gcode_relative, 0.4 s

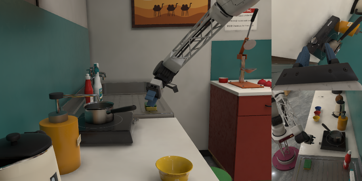R 753 102 122, -6 72 -69, -36 63 69, 47. Camera 44 965 392, 67 -72 -19, -73 -68 -3

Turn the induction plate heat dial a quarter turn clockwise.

G91 G1 X-1.5 Y-5.2 Z7.8
